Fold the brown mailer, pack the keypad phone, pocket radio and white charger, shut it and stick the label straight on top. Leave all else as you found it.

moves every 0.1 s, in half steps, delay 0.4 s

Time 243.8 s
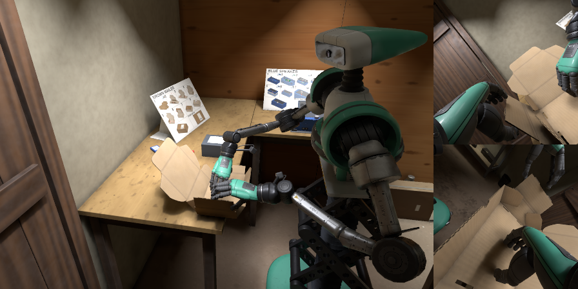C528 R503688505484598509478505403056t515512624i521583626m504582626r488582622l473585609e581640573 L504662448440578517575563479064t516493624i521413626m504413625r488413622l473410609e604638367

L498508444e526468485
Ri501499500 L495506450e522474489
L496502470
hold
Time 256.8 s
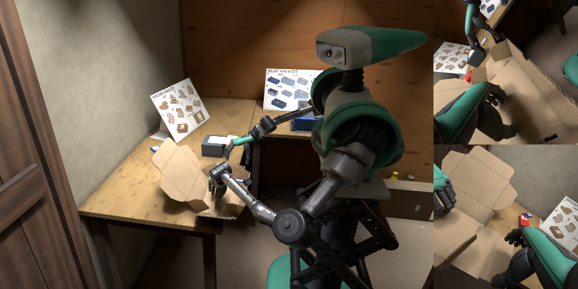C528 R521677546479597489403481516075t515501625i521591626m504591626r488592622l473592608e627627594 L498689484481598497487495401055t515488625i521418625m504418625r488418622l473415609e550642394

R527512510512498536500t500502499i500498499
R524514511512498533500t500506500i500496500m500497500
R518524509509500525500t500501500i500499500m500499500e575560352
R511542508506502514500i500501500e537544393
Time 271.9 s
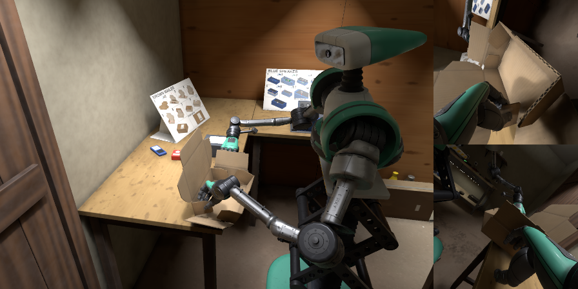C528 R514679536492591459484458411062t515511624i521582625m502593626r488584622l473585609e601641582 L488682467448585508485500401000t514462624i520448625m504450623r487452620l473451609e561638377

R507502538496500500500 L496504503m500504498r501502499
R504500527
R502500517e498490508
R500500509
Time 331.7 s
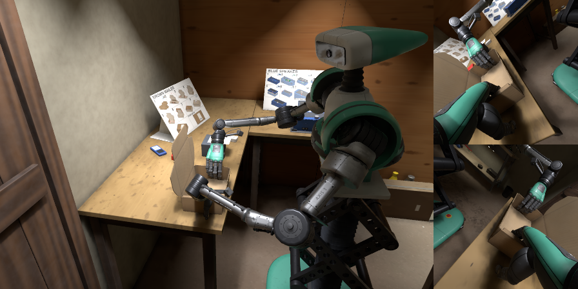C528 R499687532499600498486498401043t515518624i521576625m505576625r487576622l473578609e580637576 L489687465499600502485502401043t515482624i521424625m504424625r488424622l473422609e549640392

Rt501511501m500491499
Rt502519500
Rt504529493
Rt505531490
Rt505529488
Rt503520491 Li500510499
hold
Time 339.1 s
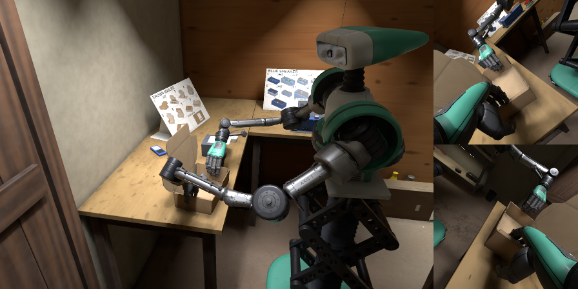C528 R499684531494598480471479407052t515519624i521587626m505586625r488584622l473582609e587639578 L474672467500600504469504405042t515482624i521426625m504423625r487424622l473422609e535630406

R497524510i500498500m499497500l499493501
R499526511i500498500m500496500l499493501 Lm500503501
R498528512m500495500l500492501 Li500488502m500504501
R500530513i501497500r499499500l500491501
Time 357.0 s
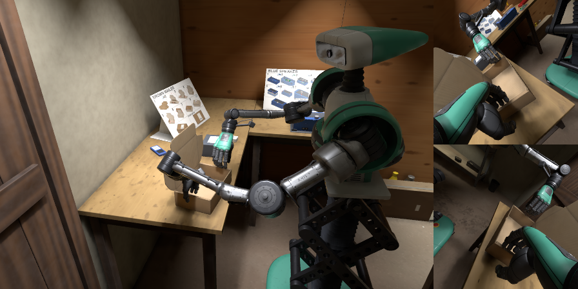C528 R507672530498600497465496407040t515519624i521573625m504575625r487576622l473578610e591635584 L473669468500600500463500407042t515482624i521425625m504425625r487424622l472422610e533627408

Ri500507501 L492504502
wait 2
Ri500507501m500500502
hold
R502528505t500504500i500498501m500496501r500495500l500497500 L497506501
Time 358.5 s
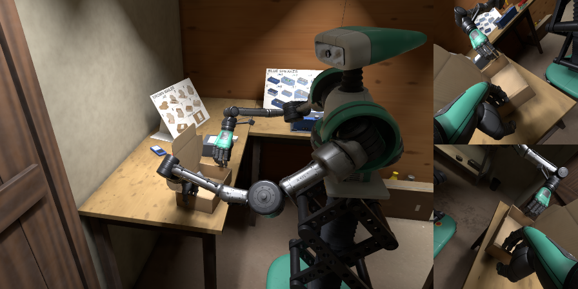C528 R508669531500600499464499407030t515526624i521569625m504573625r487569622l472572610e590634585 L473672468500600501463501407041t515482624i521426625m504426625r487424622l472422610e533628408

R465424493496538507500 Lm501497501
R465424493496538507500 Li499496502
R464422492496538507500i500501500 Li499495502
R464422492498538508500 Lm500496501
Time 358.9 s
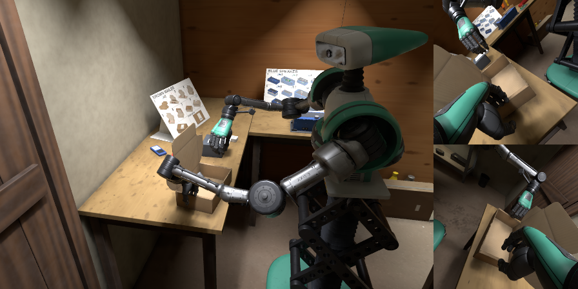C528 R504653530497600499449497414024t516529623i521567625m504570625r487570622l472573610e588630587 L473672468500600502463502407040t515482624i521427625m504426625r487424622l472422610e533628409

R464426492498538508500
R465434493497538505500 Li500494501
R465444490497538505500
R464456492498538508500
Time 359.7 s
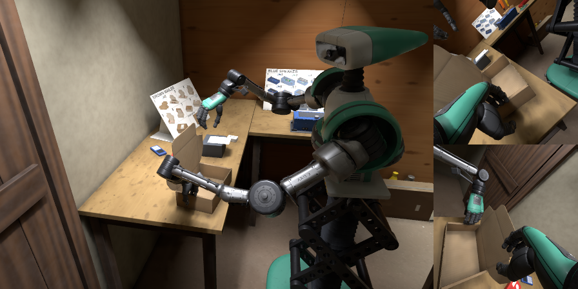C528 R491624527487599499413488452031t515524625i521570625m504570625r487570622l472572609e575622583 L473672468501600502463502407042t515482624i521426625m504424625r487424622l472422610e533628409

R464492492499538506500 Li500493501
R465496490498538508500
R465498490498536508500
R464498492498536508500 Lm500499500
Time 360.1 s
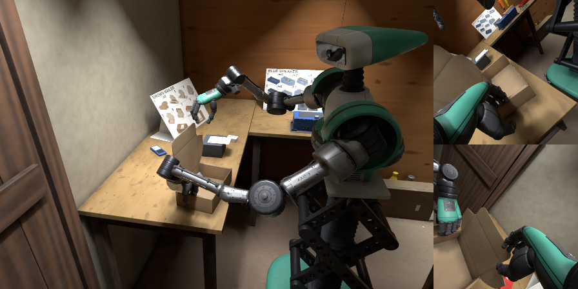C528 R483617525481598501403481483031t515524625i521570625m504570625r487570622l472572609e568620579 L473672468501600502463502407042t515482624i521426625m504424625r487424622l472422610e533628409

R464502492497538505500
R465508490497538505500
R471520491499532506500 Li500492500
R482544495500518504500
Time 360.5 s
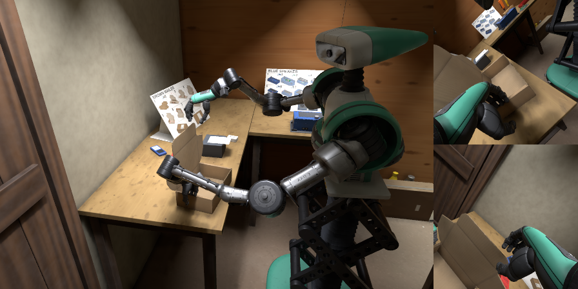C528 R476616523477597505403476510031t515524625i521570625m504570625r487570622l472572609e562619572 L473672468500600502463502407042t515482624i521426625m504424626r487424622l472422610e533628409

R493554501
R496534503500502500500 Li500493501
hold
L500522500
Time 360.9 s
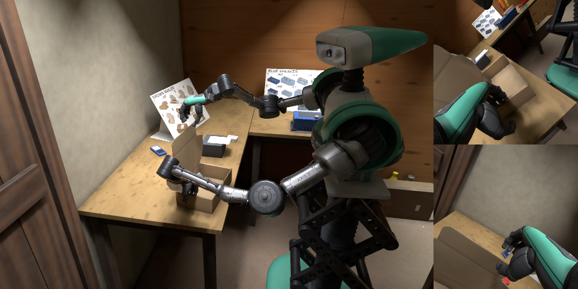C528 R470617521475596509409473533031t515524625i521570625m504570625r487570622l472572609e556619563 L473672468501600502463502407042t515482624i521425625m504424625r487424622l472422610e533628409

R497502501 Li500492502
hold
Rt500503500i500498500m500498500r500498500l500498500
R500510500500498500500t500506500i500495500m500495500r500495500l500495500
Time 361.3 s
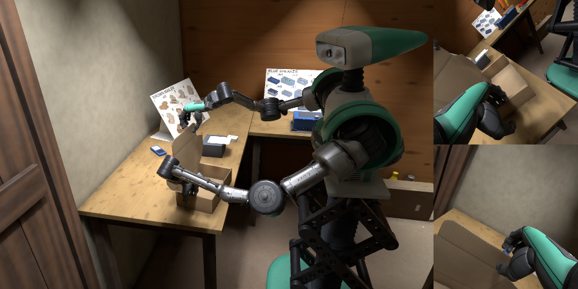C528 R469624521474596510411472536031t515524625i521570625m504570625r487570622l472572609e558622563 L473672468500600502463502407042t515482624i521425625m504424625r487424622l472422610e533628409

R503522499500494500500m500495500r500495500l500495500e509506512
R500524500t500505500i500495500m500495500r500495500l500495500e509506512
R497520501t500505500i500495500m500495500r500494500l500495500
R497512501t500505500i500495500m500495500r500494500l500495500 Lm500500501
Rt500505500i500495500m500495500r500494500l500495500
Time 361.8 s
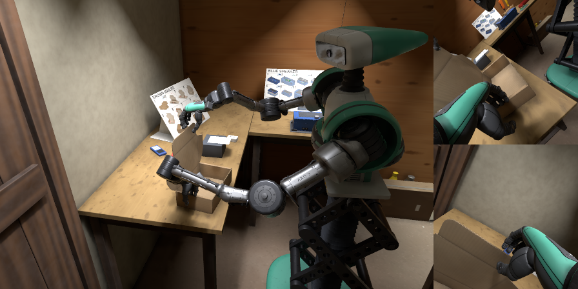C528 R470625521474596510411472535027t515526625i521568625m504568625r487568622l472570609e558622563 L473672468501600502463502407042t515482624i521425625m504424625r487424622l472422610e533628409

R492502502501500503500t500505500i500495500m500495500r500494500l500495500 Li500491501
R488502505503500506500t499505500i500495500m500495500r500494500l500495500
R483506507505500512500t499505500i500494500m500495500r500494500l501495500
R480510507507500517500t500502500i500494500m500494500r500495500l501495500
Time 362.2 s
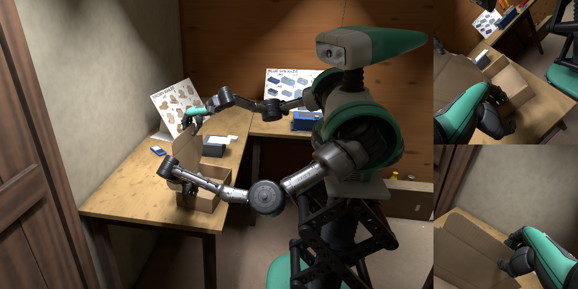C528 R470628521474596510410472533014t515533625i521562626m504562625r487561622l472564609e560624565 L473672468501600502463502407042t515482624i521425625m504424625r487424622l472422610e533628409

R477516508508500523500t500503499m500497500r501499499l501499500 Lm500500499
R475522509509500525500t500509497i500498498m500499499r501497499l501498499
R474530511510500528500t501515495i500495497m500499498l501498499 Li500491501
R474538511510500528500t502518494i499492496m500498498r500498499
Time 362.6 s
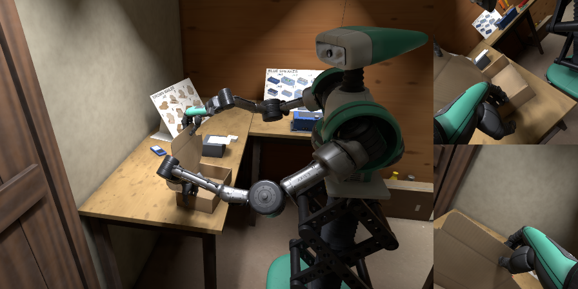C528 R468628522469594512411467533004t515537625i521556626m504556626r487555622l472559609e560624565 L473672468500600502463502407042t515482624i521425625m504425626r487424622l472422610e533628409

R477540508509500525500r500497498l501497499 Li500490501
R481540506508500523500t502514495m501496498r501495498l501496499
R484540505507502520500r501495498
R486540506507502517500r501495498l501497499e511514501
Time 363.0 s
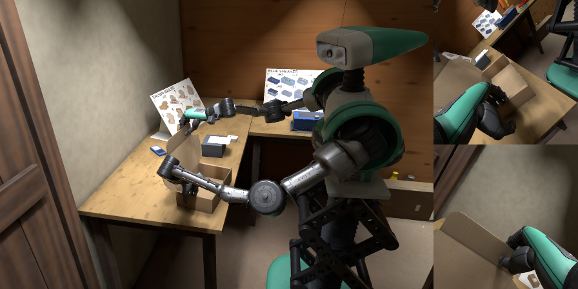C528 R463630524452586517419449530001t515537625i521554625m504553625r487554622l472560610e563627567 L473672468500600502463502407042t515482624i521425625m504425625r487424622l472422610e533628409

R486540504507502517500e511512501
R486540504506500519500
R486540504504500518500 Li501490501
R486540504504500518500
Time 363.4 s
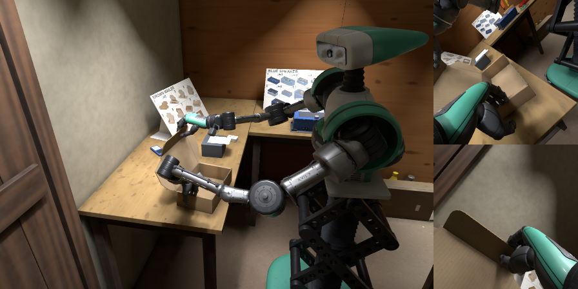C528 R460633525437575523430433525000t515541624i520555625m504555625r487555623l472560610e566631568 L473672468500600502463502407042t515482624i521425625m504425625r487424622l472422610e533628409

R484546505507502522500t501510497m500494497l499500500
R481550506509502525500
R484550505509500525500
R486544504507500522500
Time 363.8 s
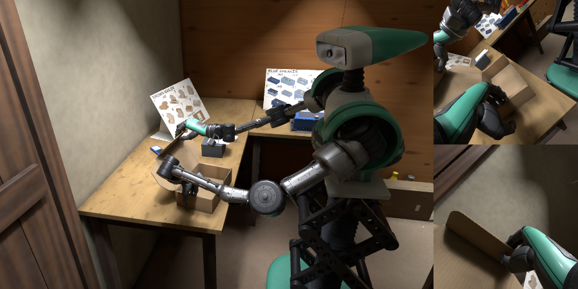C528 R457637526427563527440423522000t515542623i520555625m505555625r487555622l473558609e568633568 L473672468500600502463502407042t515482624i521425625m504425625r487424622l472422610e533628409

R492532502504500514500 Li500490501
hold
R504496497496500491500
R513476493490500476500
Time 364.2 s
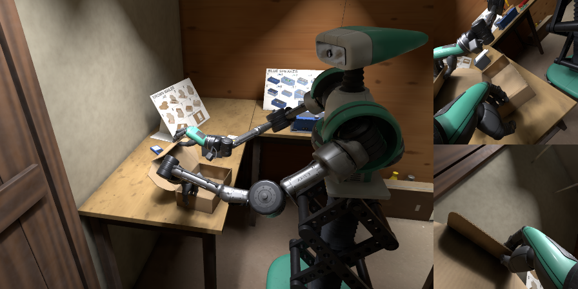C528 R454644527417547531456412516000t515541624i520555625m504555625r487555622l472558609e569637565 L473672468501600502463502407042t515482624i521425625m504425625r487424622l472422610e533628409

R520464493488500468500e503484524
R523460492488500467500
R521462491488500467500
R520466493486500467500
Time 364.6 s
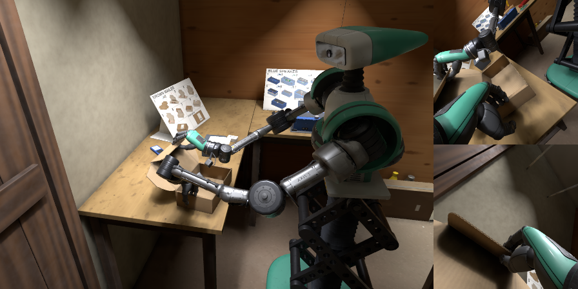C528 R453646528416543532460410515000t515541624i520555625m504555625r487554622l472558609e569637563 L473672468501600502463502407042t515482624i521425625m504425625r487424622l472422610e533628409

R517472493488500468500
R512478495490500472500
R506486497493502483500
hold
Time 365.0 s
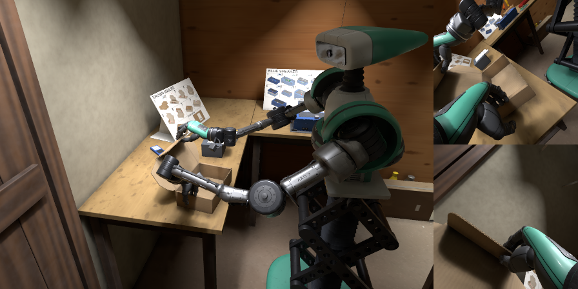C528 R459638525428564527440423522000t515541624i520554625m504554625r487554622l472558609e569634568 L473672468501600502463502407042t515482624i521425625m504425625r487424622l472422610e533628409

hold
R495500502500500500500
Li499490501
hold
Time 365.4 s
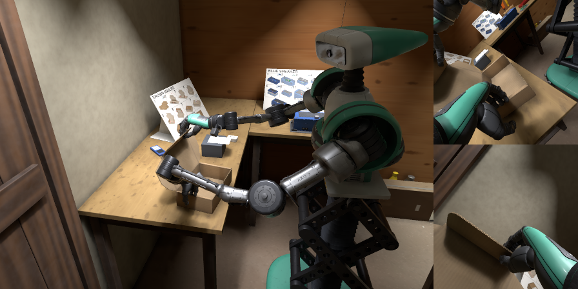C528 R463633524441578522427438527000t515540624i520553625m504554625r487554622l472558609e567631568 L473672468501600502463502407042t515482624i521425625m504425625r487424622l472422610e533628409

hold
Rt502510496i500495498m500496498r500497499l501500500 Lt500502501i500487501m500498501r500498500l500498500
Rt501504498i500498499m500498499r500499499 Lt500508501i500481500m500492501r500492500l500492500
Rt500499500i500501500m500501500r500501500l500501500 Lt500508500i500478499m500492500r500492500
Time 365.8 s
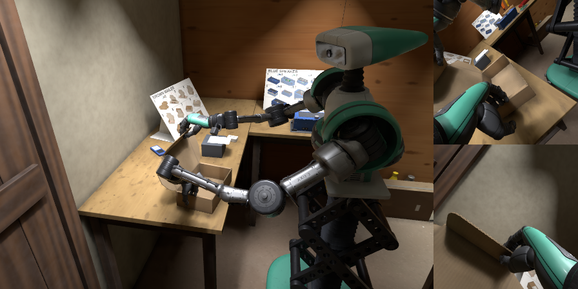C528 R463633524442578522427438527000t515540624i520553625m504554625r487554622l472558609e567631568 L473672468501600502463502407042t515482624i521425625m504425625r487424622l472422610e533628409

Li500477499m500492500
Rt500499500i500502500m500502500r500502500l499502500 Li500478498m500493500
Rt500498500i500503500m500502500r500502500l499503500 Li500485499m500498500
Rt500495500i500505500m500505500r500505500l500505500
Rt500490500i500511500m500510500r501509499l500509500 Li501494500m500501500
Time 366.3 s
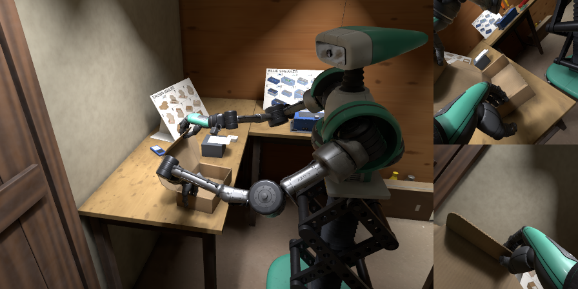C528 R463633524442578522427438527000t515539624i520554625m504554625r487554622l473558609e567631568 L472672467501600502463502407051t515487625i521422625m504421625r487418622l472415610e533628409

Rt500486500i500515501m500513500r500514500l500512500 Li501500500
Rt500483500i500518501m500517501r500517500l500513501 Li501503501m500501500
Rt500482500i500519501m500519501r500519500l499518500 Li501506501
Rt500481500i500518500m500520500r500514500l500516500 Li502508501
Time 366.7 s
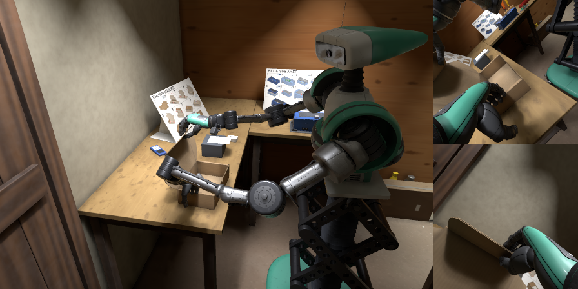C528 R463633524442578522427438527006t515536624i520557625m504557625r487557622l471562609e567631568 L472673468501600502463503407065t515490624i520404624m504415625r487416622l472414609e533628409

Rt500483500i500516500m500517500r500515500l501514498 Li502510501
R497502501m500510500r500511500l502507499 Li502511501
Li501512501
Rl500501500 Li501513501
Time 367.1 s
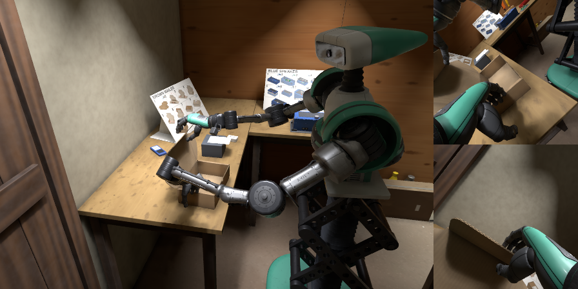C528 R463633524442578522427438527042t515518625i520576626m504575626r487576622l471578610e567631568 L472673468501600503463503407065t515490624i520404625m504416625r487416622l472414609e533628409

Rl500502499 Li501513501
Li501512501
hold
Lm500497501
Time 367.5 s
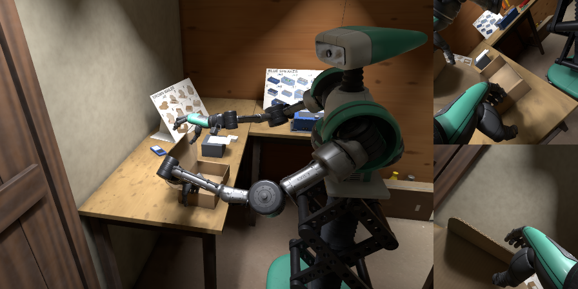C528 R463633524442578522427438527074t515503625i521592626m504591626r487590622l472592608e567631568 L473673469501600503463503407063t515490624i521408625m504416625r487416622l472414609e533628409

Li500500501m500495501
R501500510l499503499 Li500499500m500494501
R507500524 Li499497500m500493501
R515500549e527492542 L501510498i499496500m500492502
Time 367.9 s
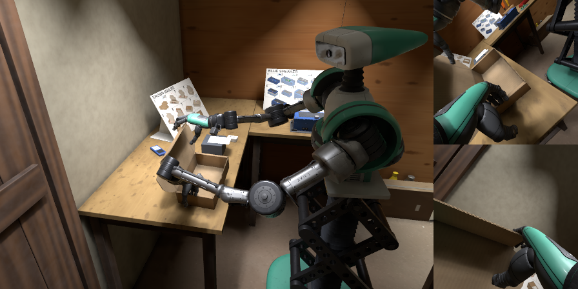C528 R463633524442578522427438527075t514501625i521592626m504592626r487592622l473591609e567631568 L473673468500600502463502407054t515490624i522422625m504420624r487416622l472414609e533628409

R523500571e541486559 L502502501i499495500m500492502
R532496588 L502484501i499496500m500493502
R543496593 L501468498
R543504585495512497500 L496462486499488502500i500499500m500501500
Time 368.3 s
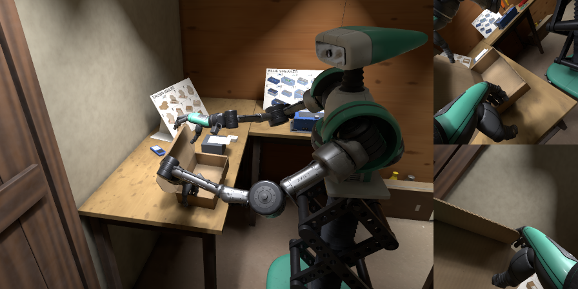C528 R463633525442578522427438527075t514501625i521592626m504592626r487592622l473592608e568631569 L473673468500600502463502407054t515490624i522422626m504420624r487416622l472414609e533628409

R537516570489526494500 L495474472502474501500m500504499
R533522561488534493500e518500509 L490486463503466499500
R531524560488536493500e514500508 L490490460503464499500
R530526562486536492500e513502505 L489488462504464502500m500501500
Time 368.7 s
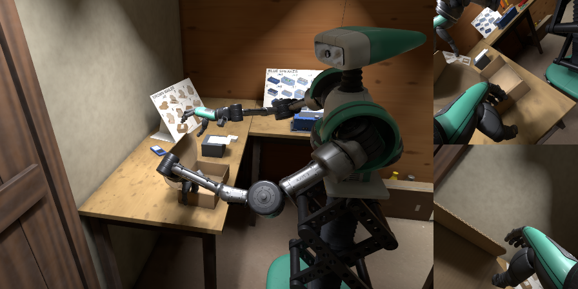C528 R470632544442578522427438527075t515501625i521592626m504592626r487592622l473593608e580628583 L473670468500600500463500407061t515490624i521417625m504412626r487416622l472414609e533628408

R532528563486536492500 L490488463504464502500
R534524564486536492500 L492488464504464500500e522500455
R534526564486536492500 L490488463503464499500
R532524563488534493500 L490488463502464501500
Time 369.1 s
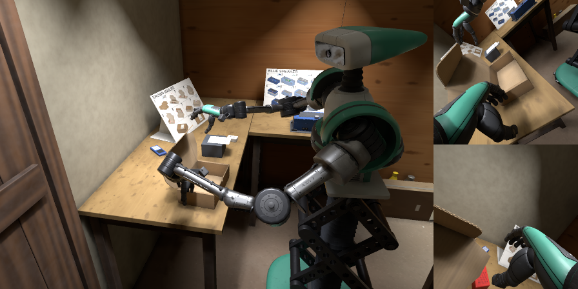C528 R478636558450582526433444548075t515501625i521592626m504592626r487592622l473593608e586628587 L471665461500600502485501401059t515490624i521416625m504415625r487416622l472414609e536629399

R532526563488534493500 L490488463504464502500
R531524564488536493500 L491488461504466502500
R531524564486536492500e506498506 L491488461503466499500
R532524563486534492500e508496506 L490488463503464499500
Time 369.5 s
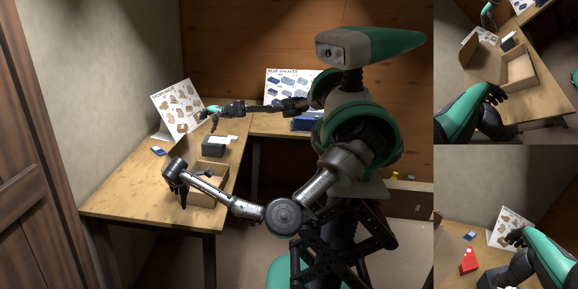C528 R486642572462588528445454570075t515501625i521592626m504592626r487592622l473593608e589629588 L469663453499600503512504401059t515490624i521416625m504416625r487416622l472414609e541630390

R534524564488534493500e509498505 L490488463504464502500
R533524565488536493500e507500504 L490488463504464502500
R533524565486536492500e504500502 L490488463502464501500
R533524565486534492500e504500502 L490488463502466501500
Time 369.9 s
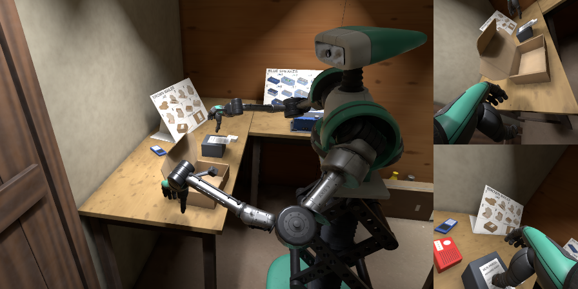C528 R493648586473592527464464586075t515501625i521592626m504592626r487592622l473593608e591629588 L466660445497600505538506408059t515490624i521416625m504416625r487416622l472414609e547630382

R533524565488534493500e502498501 L490488463502466501500
R534526564488536493500 L494492477502476501500
R534524564488536493500
R533526565485534494500
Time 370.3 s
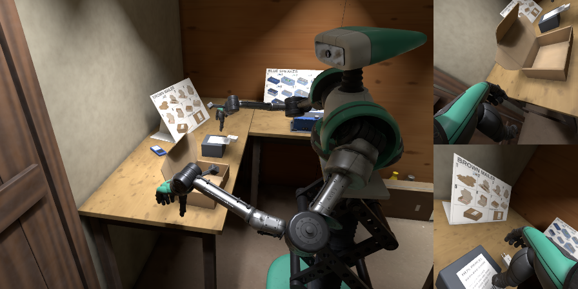C528 R501654600484596523486475596075t515501625i521592626m504592626r487592622l473593608e593629589 L464658437495600506561508421059t515490624i521416625m504416625r487416622l472414609e552629376

R533528565486534492500
R530542562488532493500 L500500500
R527560555489528494500
R520568535495520497500
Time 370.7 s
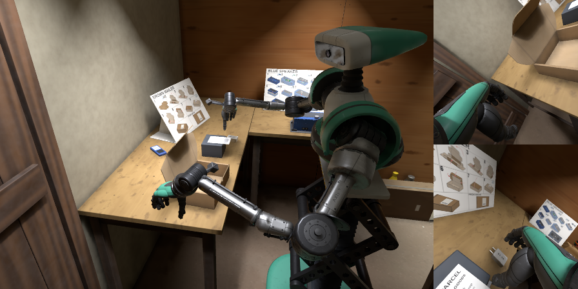C528 R508659613494599515511485598075t515501625i521592626m504592626r487592622l473593608e593629589 L463656432493600506574509433059t515490624i521416625m504416625r487416622l472414609e555627373

R509566514498508499500
R502544501
R501516498
R501502498
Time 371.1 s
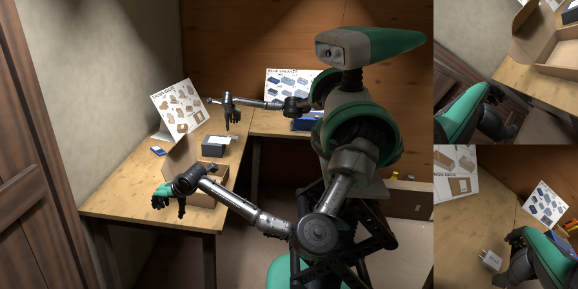C528 R515669626501600505533495594075t515501625i521592626m504592626r487592622l473593608e591630588 L463656432493600506574509433059t515490624i521416625m504416625r487416622l472414609e555627373

hold
hold
hold
R500498500
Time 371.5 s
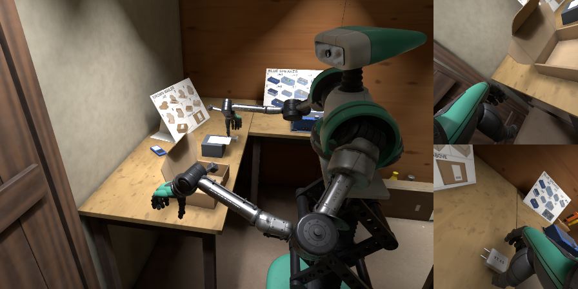C528 R516678628502600504536495593075t515501625i521592626m504592626r487592622l473593608e591632586 L463656432493600506574509433059t515490624i521416625m504416625r487416622l472414609e555627373

R504496497 L504498497
hold
R503498499
L502500501
hold
Ri500501500m500499500r500498500l500498501
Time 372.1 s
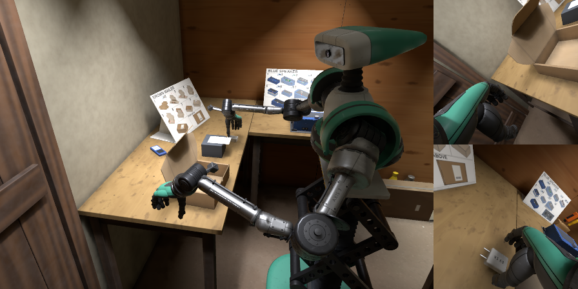C528 R516678628502600505536495593075t515501625i521592626m504592626r487592622l473593608e591632586 L463656432493600506574509433059t515490624i521416625m504416625r487416622l472414609e555627373

R499512502t500504500i500498500m500495500r500495500l500495501
R498530504e495502497
R497540501m500495500r500495500l500495501
R500538500t500503500i501497500m500495500r500495500l500494500
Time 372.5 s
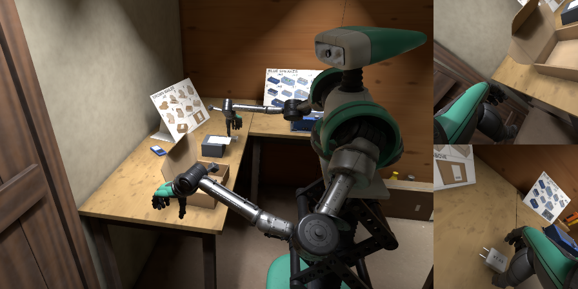C528 R517678627502600504536495593075t515501625i521592626m504592626r487592622l473593608e591632587 L463656432493600506574509433059t515490624i521416625m504416625r487416622l472414609e555627372

R501532498t500503500m500495500r500495500
R500522500t500504500m500495500r500495500l500496500
R500512500i500497500m500495500r500495500l500495500
Rt500504500m500494500r500495500l500495500
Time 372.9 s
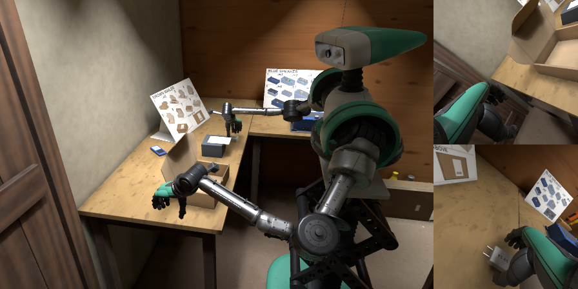C528 R516684628502600504536495593068t515505625i521590626m504586626r488586622l473587609e591633586 L463656432493600506574509433059t515490624i521416625m504416625r487416622l472414609e555627372

Rt500504500i500497500m500494500r500495500l500495500
Rt500504500i500497500m500494500r500495500l500495500
Rt500504500i500497500m500494500r500495500l500495500
Rt500504500i500497500m500494500r500495500l500495500
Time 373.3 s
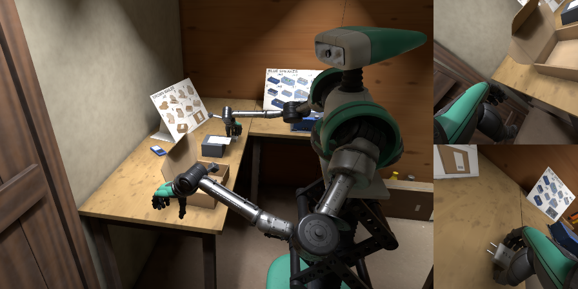C528 R516689628502600505536495593060t515509625i521587626m504580626r488580622l473580609e590634584 L463656432493600506574509433059t515490624i521416625m504416625r487416622l472414609e555627372

Rt500505500i500496500m500494500r500495500l500495500
Rt500505500i500496500m500494500r500495500l500495500
Rt500505500i500496500m500494500r500495500l500495500
Rt501500500i500495500m500499500r500495500l500495500
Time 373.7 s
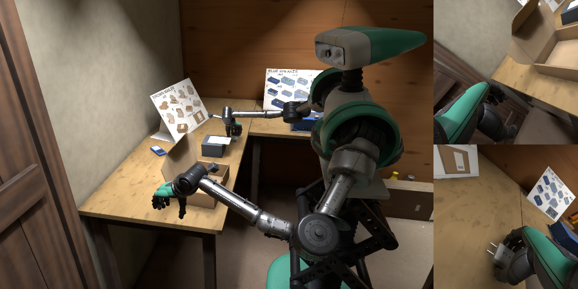C528 R516689628502600505536495593050t515513625i521584626m504573626r488574622l473574609e590634584 L463656432493600506574509433059t515490624i521416625m504416625r487416622l472414609e555627372

Ri500494500m500500499r500495500l500495500
Ri500494500r500499500l500495500
Ri500493499l500495500
R500498500t499501500i500493500l500495500
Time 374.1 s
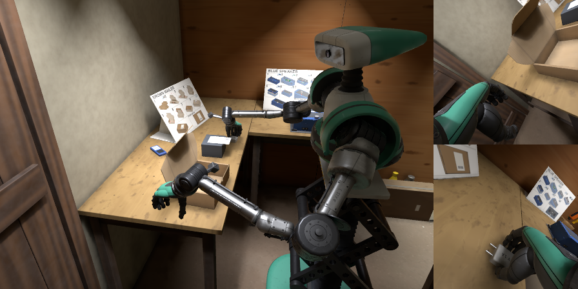C528 R516689628502600505536495593042t515516625i521579626m504568626r488568622l473568609e590634584 L463656432493600506574509433059t515490624i521416625m504416625r487416622l472414609e555627372

R500488500i500494500l500495500
R500474500i500495500l500495500
R502456501t500506499i500498499r500499500l500505500
R502442501t501513498i500497498m500498499r500498499
